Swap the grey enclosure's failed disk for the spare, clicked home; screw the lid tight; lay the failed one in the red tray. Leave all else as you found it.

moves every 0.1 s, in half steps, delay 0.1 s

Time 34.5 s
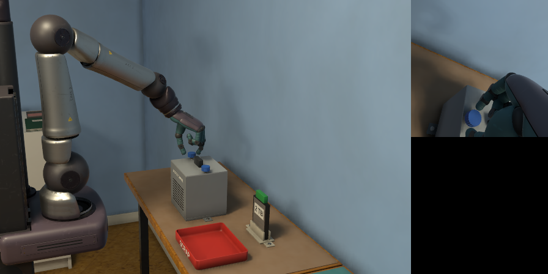C517 R493619608499600500600501500017t515524624i515569625m506543574r490540566l479539559e412528547

R502500499500644500500
R500502498500652500500
R499504498498654501500
R497506497498656501500
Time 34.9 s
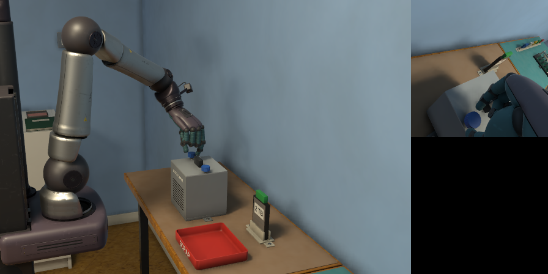C517 R494619609500600502572501430017t515524624i515569625m506543574r490540566l479539559e429530557

R497508497498654501500
R497506497500624502500t500504500i500496500
R499504498500578502500
R499500498500536502500t500504500
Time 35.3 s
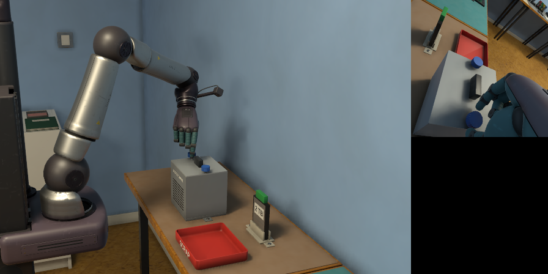C517 R494620609501600500496500400016t515525624i515569625m506543574r490540566l479539559e444536569

Rt500504500i500496500
Rt500501500i500499500
R499500498t501506498i501494498m500500499r500501498l500500499
Rt501511497i501490497m500500497r500500497l500500497
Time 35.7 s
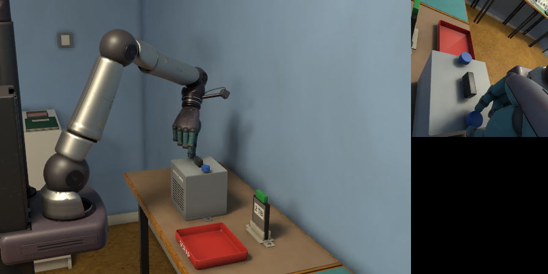C517 R493620609500600500480500402012t515528624i516565625m506543574r490540566l479539559e446538571

Rt501512497i501489497
Rm500500497r500500497
Rt501512497i501489497m500500497r500500497l501501498
R499498498502470500500m500500497l501501498
R499498498502424500500m500500497r500500497l501501498
R499498498500380500500m500500497l500500498
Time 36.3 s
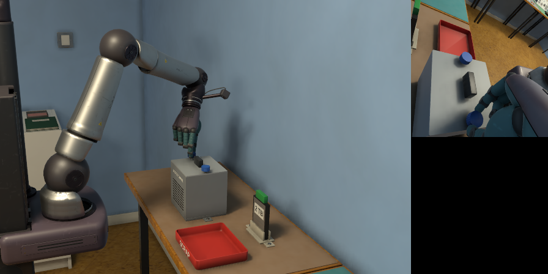C517 R494621609500600500483500401010t515529624i515564625m506543569r490540561l479540555e446537571

R499498498500356498500
R499498498499348498500m500500497r500501497l500500498
R499498498500346498500
R499498498499348498500
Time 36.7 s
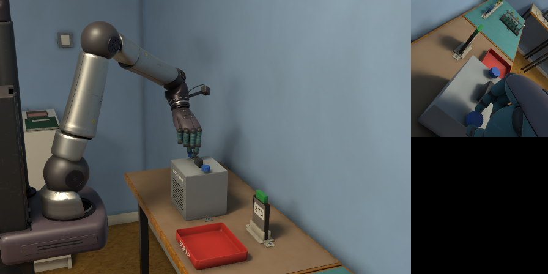C517 R493621609500600501552501415010t516529624i515564625m507544566r490540559l479540553e434531562

R497498497498350500500m500501498r500501499l500501499
R497498497499364498500
R499498498500386498500
R499498498502408499500t499511497i502489497m500501499r499501499l500501499
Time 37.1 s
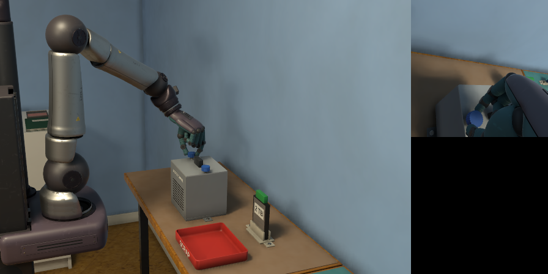C517 R493621609499600500599501483010t516529624i515564625m507544563r490541557l478541552e417528549

R499500498502420499500
R499498498502426500500
R499498498502430500500
R500498498502434500500
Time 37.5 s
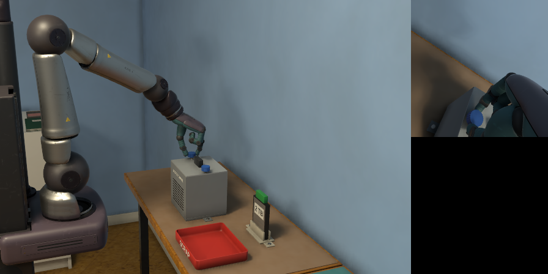C517 R493621609500600499594500533010t516530624i515565625m507545562r490542556l478542551e409528545

R500498498502436500500t498509497r500501500
R500498498502436500500
R500500498502432500500
R500498498502426500500
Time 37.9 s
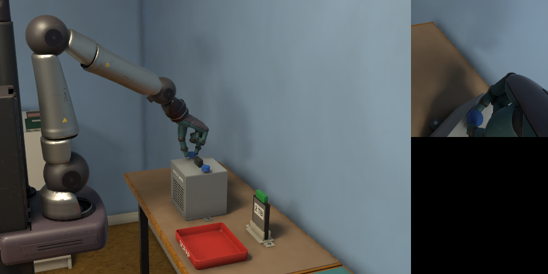C517 R493621609500600499576501565010t516530624i515565625m507545562r490543556l478542551e409528545

R500498498502422500500
R500498500504416501500
R500498500501396502500
R500498500501374502500
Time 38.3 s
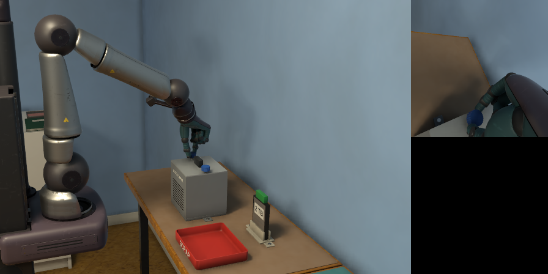C517 R493621608501600499542501591010t515530623i515565625m507545562r490543556l478542551e414528548

R500498500501356502500
R500498498503348503500
R500498498501346504500
R500498498501344504500
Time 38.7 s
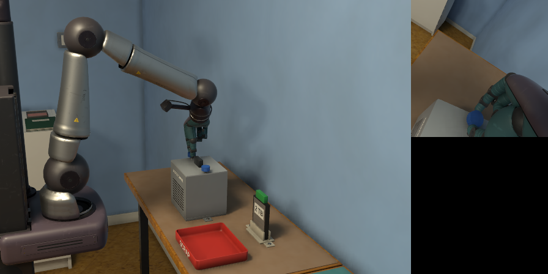C517 R493621609502600499469501595010t515529624i515564625m507545562r490543556l478542551e431530555

R500498498499344504500
R500498498499356504500t500508498i502490497
R500496498499434504500t500503499i501496499
R498494500500528502500t500499500i500501500
